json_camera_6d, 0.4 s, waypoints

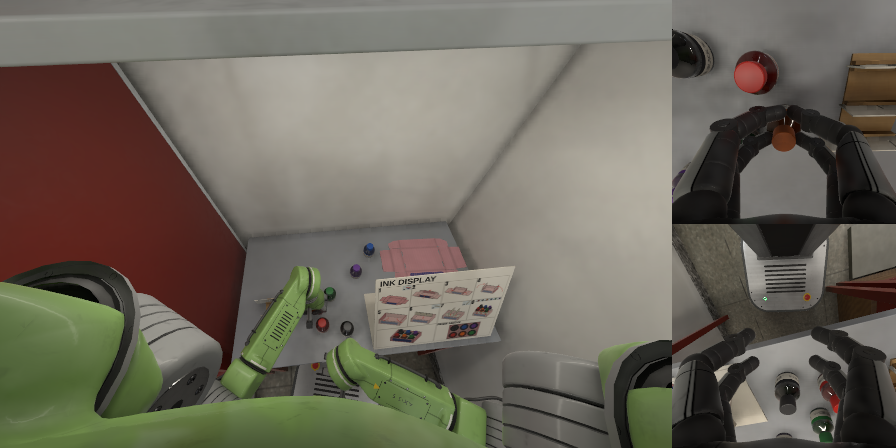R 26 436 680, 0 57 82, -99 -12 8, 60, tips 18 -38 147, 18 37 147, -18 37 147, -18 -38 147. L -83 296 794, 0 57 82, -100 5 -3, 0, tips 18 10 143, 18 -6 141, -18 -19 146, -18 20 146. Base. Camera 883, 0 -57 -82
{"right": {"position": [0.026, 0.436, 0.680], "rotation": [-0.140, 0.816, -0.561, -0.990, -0.116, 0.078], "gripper": 0.060, "thumb": [0.018, -0.038, 0.147], "index": [0.018, 0.037, 0.147], "middle": [-0.018, 0.037, 0.147], "ring": [-0.018, -0.038, 0.147]}, "left": {"position": [-0.083, 0.296, 0.794], "rotation": [0.057, 0.820, -0.570, -0.998, 0.047, -0.032], "gripper": 0.000, "thumb": [0.018, 0.010, 0.143], "index": [0.018, -0.006, 0.141], "middle": [-0.018, -0.019, 0.146], "ring": [-0.018, 0.020, 0.146]}, "base": [0.000, 0.000, 0.000]}

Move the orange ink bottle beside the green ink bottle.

{"right": {"position": [0.026, 0.435, 0.680], "rotation": [-0.140, 0.816, -0.561, -0.990, -0.116, 0.078], "gripper": 0.060, "thumb": [0.018, -0.038, 0.147], "index": [0.018, 0.038, 0.147], "middle": [-0.018, 0.038, 0.147], "ring": [-0.018, -0.038, 0.147]}, "left": {"position": [-0.082, 0.295, 0.792], "rotation": [0.056, 0.820, -0.570, -0.998, 0.046, -0.033], "gripper": 0.000, "thumb": [0.018, 0.010, 0.143], "index": [0.018, -0.006, 0.141], "middle": [-0.018, -0.003, 0.140], "ring": [-0.018, 0.004, 0.141]}, "base": [0.000, 0.000, 0.000]}
